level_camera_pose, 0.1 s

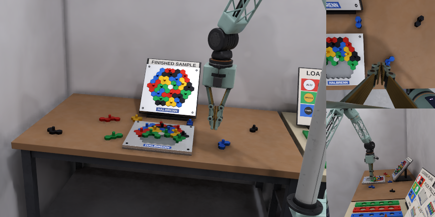R 235 514 1289, 1 100 0, 96 -1 -27, 2. Base. Camera 609, 2 34 94, 100 -5 0
R559628572501600500596499473002 B500500500

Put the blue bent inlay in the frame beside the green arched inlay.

R563630573501600500595499467024
